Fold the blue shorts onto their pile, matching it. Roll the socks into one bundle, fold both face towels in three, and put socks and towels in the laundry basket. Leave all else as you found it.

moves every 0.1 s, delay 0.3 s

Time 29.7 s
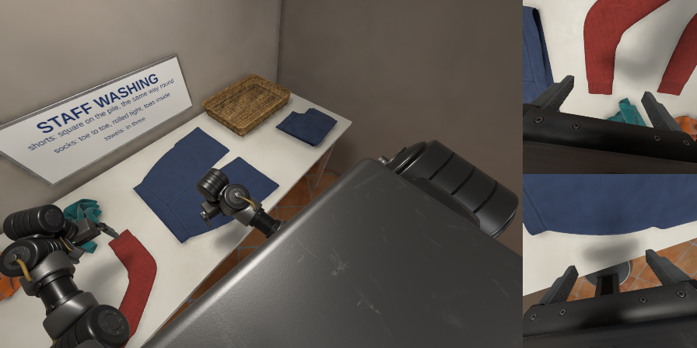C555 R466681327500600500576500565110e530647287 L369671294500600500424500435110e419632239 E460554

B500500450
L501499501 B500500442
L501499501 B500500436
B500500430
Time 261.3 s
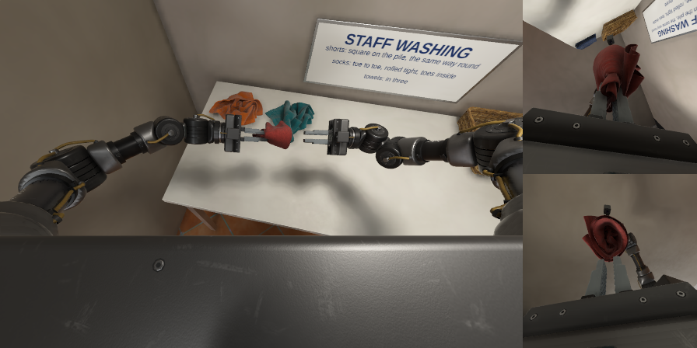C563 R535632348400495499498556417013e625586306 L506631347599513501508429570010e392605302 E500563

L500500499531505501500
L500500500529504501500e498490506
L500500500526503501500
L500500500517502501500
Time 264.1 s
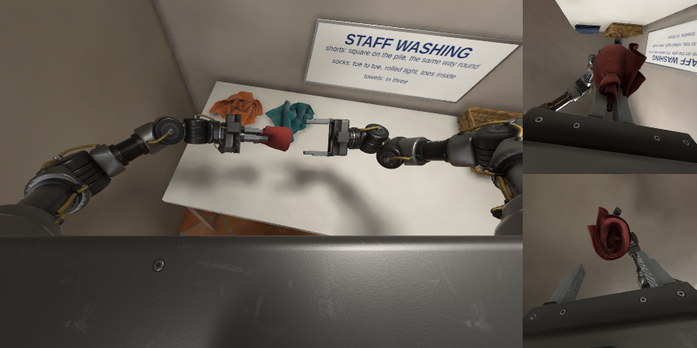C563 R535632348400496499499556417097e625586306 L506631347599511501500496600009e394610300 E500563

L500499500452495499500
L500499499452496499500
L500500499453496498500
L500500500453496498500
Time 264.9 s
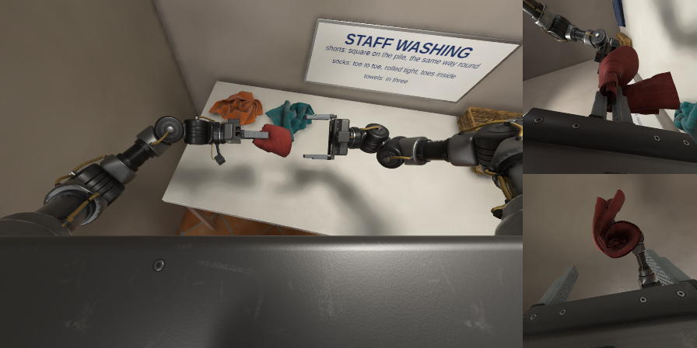C563 R535632348400496499499556417109e625585306 L506631347600508501492594534009e400618295 E500563

R500500500 L500500500460497499500
L500500500462497499500
L500499499464498499500
L501499499466498499500
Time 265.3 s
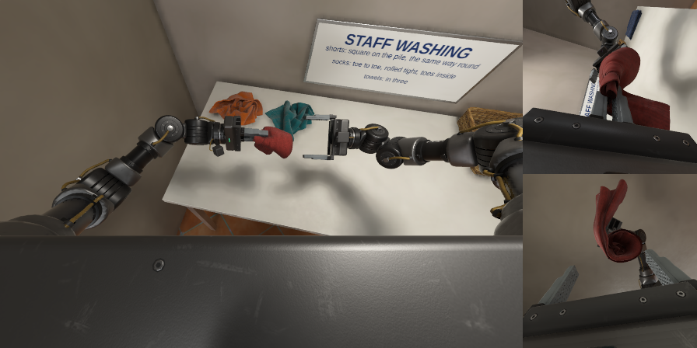C563 R535632348400496499499556417109e625586306 L506631347600507501494598480009e403621293 E500563

L500500500469498499500
L500500500479499499500
hold
hold
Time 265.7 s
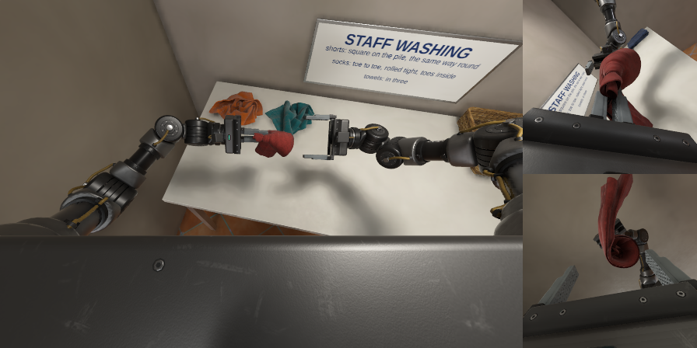C563 R535632348400496499499556417109e625586306 L506631347600505501496579439009e406623292 E500563

hold
hold
hold
hold
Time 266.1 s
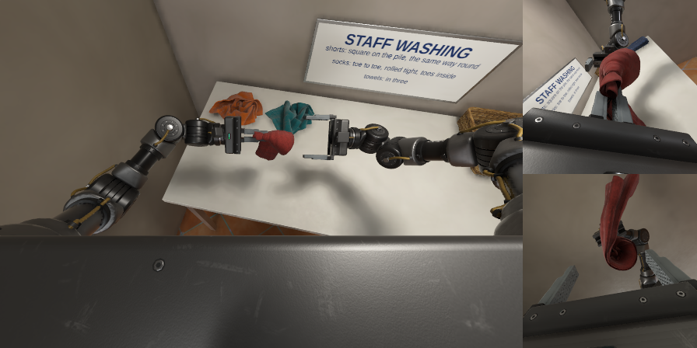C563 R535632348400496499499556417109e625586306 L506631347600505501497574433009e407623292 E500563

hold
hold
hold
hold
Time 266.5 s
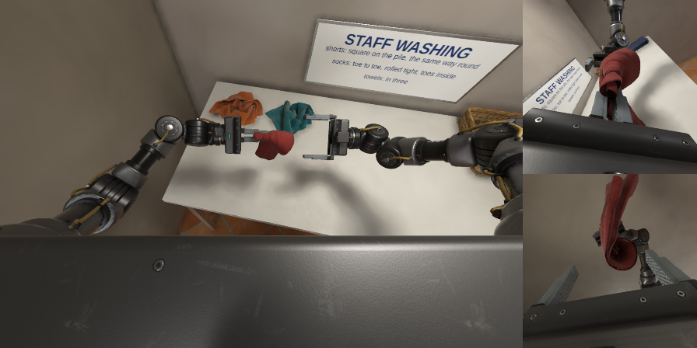C563 R535632348400496499499556417109e625586306 L506631347600505501497574433009e407623292 E500563

hold
hold
hold
hold
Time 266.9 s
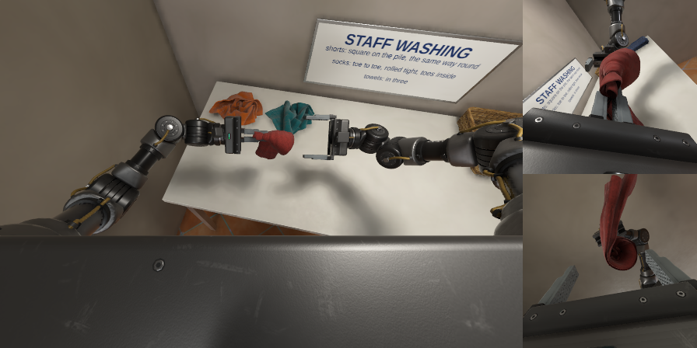C563 R535632348400496499499556417109e625586306 L506631347600505501497574433009e407623292 E500563

hold
hold
hold
hold
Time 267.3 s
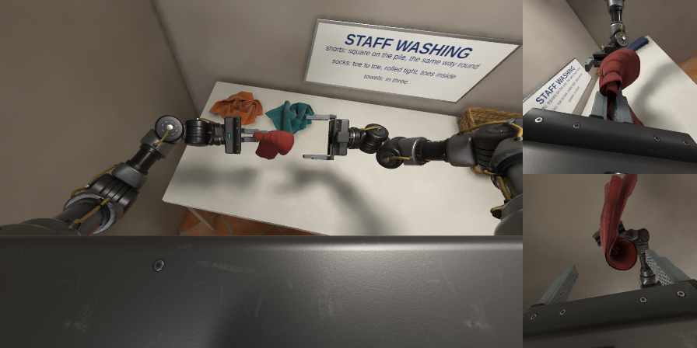C563 R535632348400496499499556417109e625586306 L506631347600505501497574433009e407623292 E500563

hold
R488499496
R476498492
R469497490
R471498491
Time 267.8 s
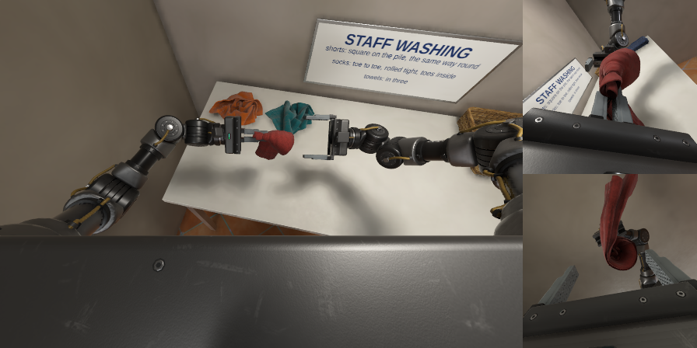C563 R534632347400496499498556417109e625586306 L506631347600505501497574433009e407623292 E500563

R473498492501500500500
R475498493
R478497495
R481497496
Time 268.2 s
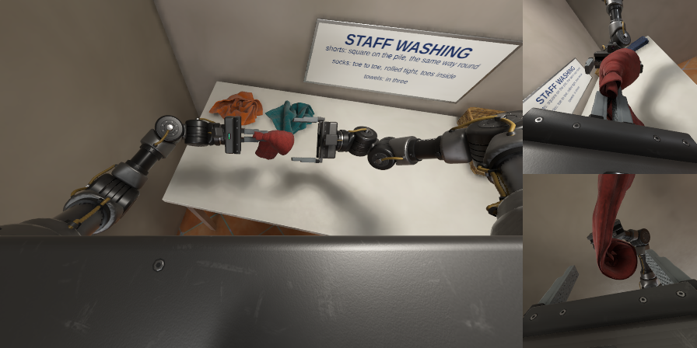C563 R523631344400495499498556417109e621585310 L507631347600505501497574433009e407623292 E500563

R483497498
R486498499500500500485
R488497501
R491497502500500500476
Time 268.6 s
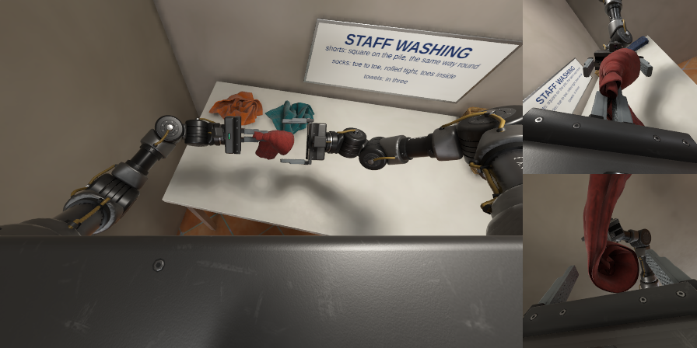C563 R515630342400495499498557418109e617585312 L506631347600505501497574433009e407623292 E500563

R492497504
R493498506500500500484
R494497506
R495497505500500500483
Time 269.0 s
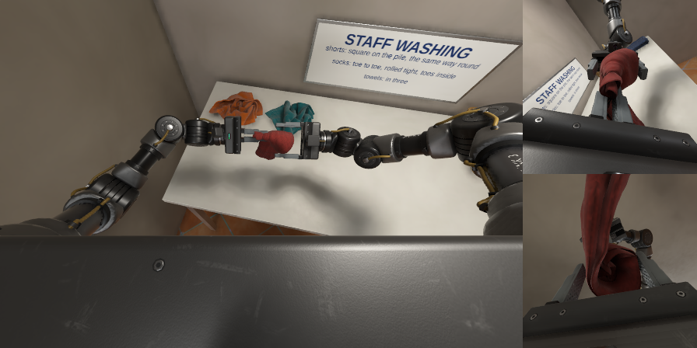C563 R511629343400495499498557418080e615585314 L506631347600505501497574433009e407623292 E500563

R496498504
R497499504
R499499502
hold
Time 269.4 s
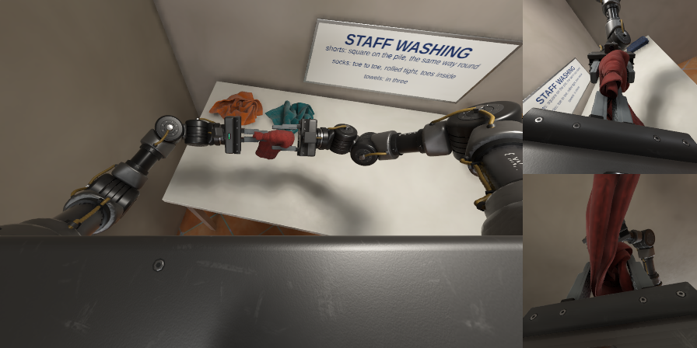C563 R509629345400495498499557418049e613585315 L506631347600505501497574433009e407623292 E500563

hold
R500500500500500500484
hold
hold
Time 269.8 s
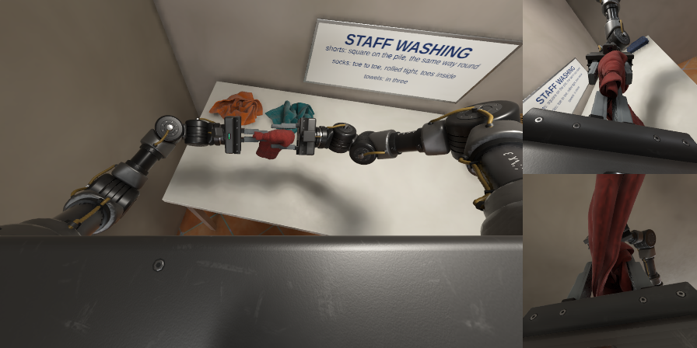C563 R509628345400495499498557418049e613585315 L506631347600505501497574433009e407623292 E500563

R500499500
hold
hold
hold
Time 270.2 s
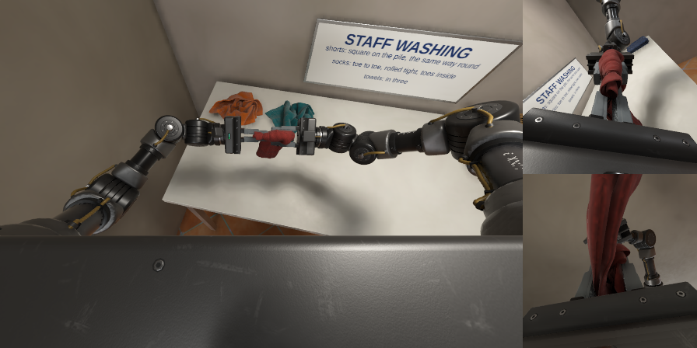C563 R509628345400495498499557418033e613585315 L506631347600505501497574433009e407623292 E500563

hold
hold
hold
hold
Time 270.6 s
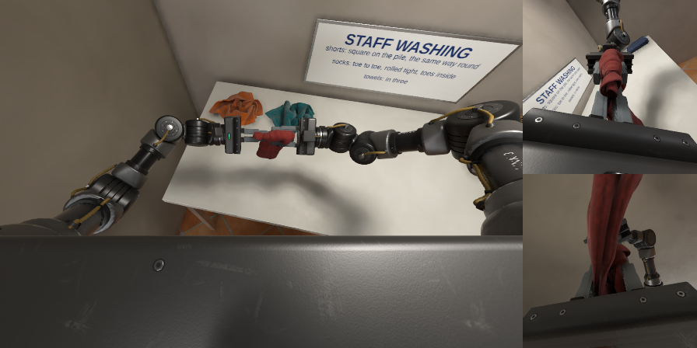C563 R509628345400495498499557418033e613585315 L506631347600505501497574433009e407624292 E500563

hold
hold
hold
hold
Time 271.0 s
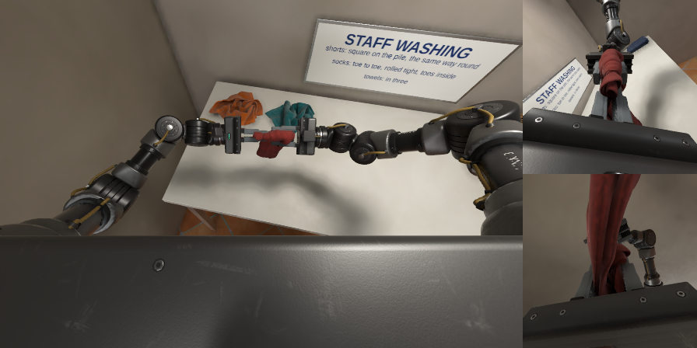C563 R509628345400495498499557418033e613585315 L506631347600505501497574433009e407624292 E500563

hold
hold
hold
hold
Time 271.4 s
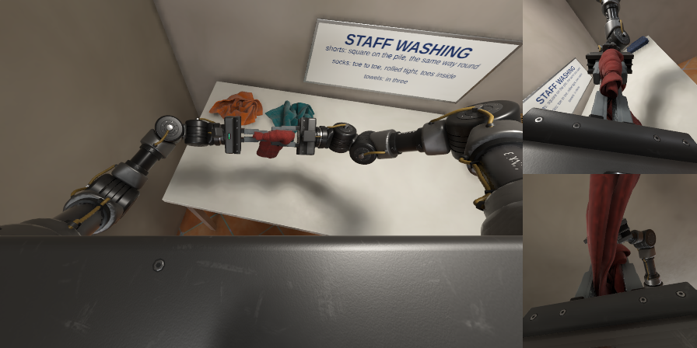C563 R509628345400495498499557418033e613585315 L506631347600505501497574433009e407624292 E500563

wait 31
R500500500500500500490
R500500500500500500490
R500500500500500500490
R499500500500500500490
hold
hold
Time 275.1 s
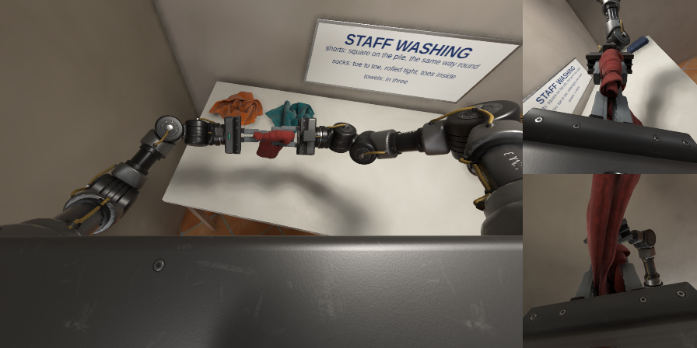C563 R509628345400495498499556417024e613585315 L506631347600505501497574433009e407624292 E500563

R500499500500500501491
R500499500500500501491
R499499501500500500493
R499499501500500500493
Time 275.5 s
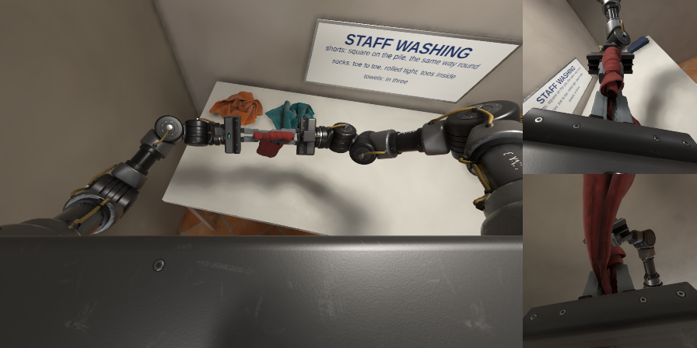C563 R509628345400495498499556417015e613585315 L506631348600505501497574433009e407624292 E500563

R499499500500500500493
hold
hold
hold
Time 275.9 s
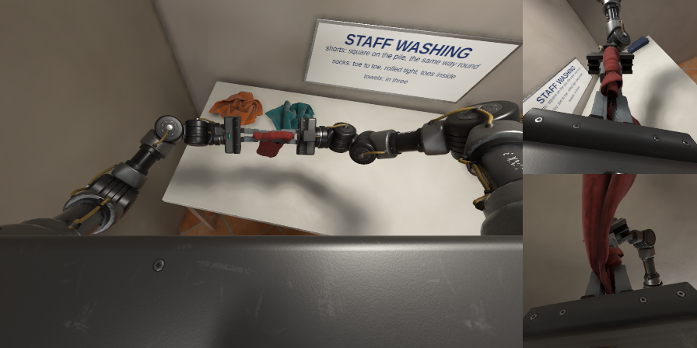C563 R509628345400495498499557418013e613585315 L506631348600505501497574433009e407624292 E500563

hold
hold
hold
hold
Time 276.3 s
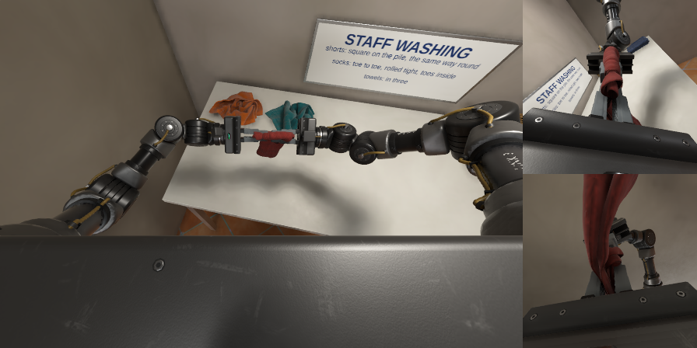C563 R509628345400495498499557418013e613585315 L506631348600505501497574433009e407624292 E500563

R500500501500501500510
R500501502500501500517
R500502503
R500503504500500500526 L501500499501500500500
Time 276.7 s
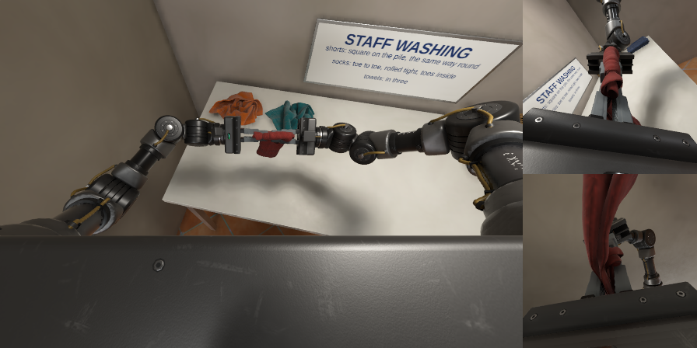C563 R509628345400495498499557418013e613585315 L506631348600505501497574433009e407624292 E500563

R501504503 L501500499505500500500
R501504502 L501500499510500500500
R501502501500501500500 L500500499514501501500
L500500500516501500500
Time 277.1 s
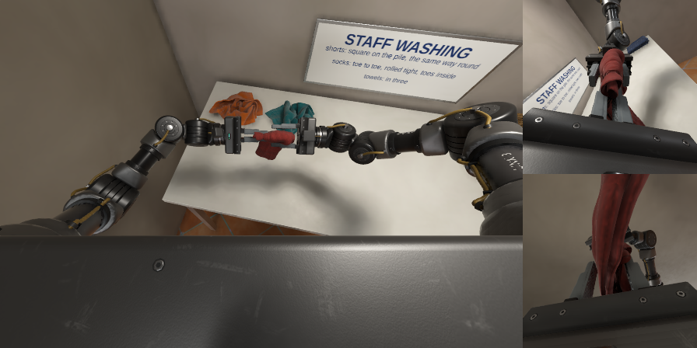C563 R509629347400495499498557418045e612586315 L507631347600505501497576435009e407624291 E500563

L500500500517501500500e494495503
L500500500517501500500
L500499500518501500500
L500500500518501500500
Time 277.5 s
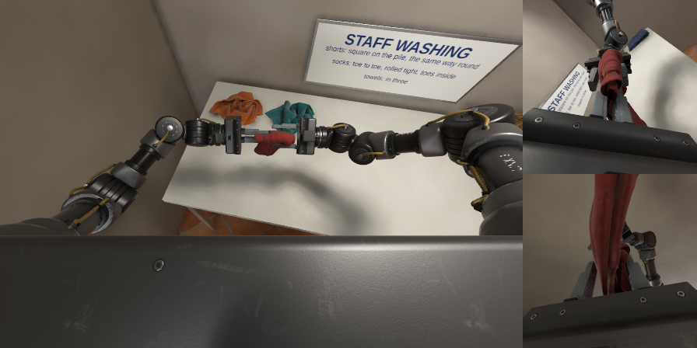C563 R509630347400495499498557418045e612587315 L507631347600505501496587451009e405623292 E500563

L500500500519501500500
L500500499520501500500
L500500499520501500500
L500500500521501500500
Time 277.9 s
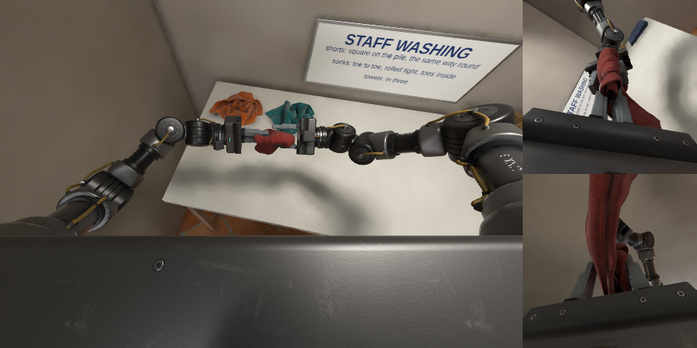C563 R509630347400495499498557418045e613586315 L507631347600505501495596474009e404621293 E500563

L500500500521501501500
R499499500500500501497 L500501499522501501500
R499499500500500501509 L500501499522501501500
L500502499523502501500
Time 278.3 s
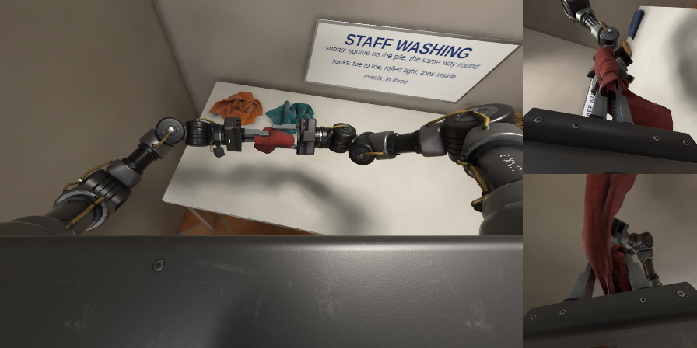C563 R509630347400496499498557418046e613586315 L507631347600505501495600501009e403620293 E500563

L500502499523502501500
L500502499523502501500
L500502499524501501500
L500501499525501501500
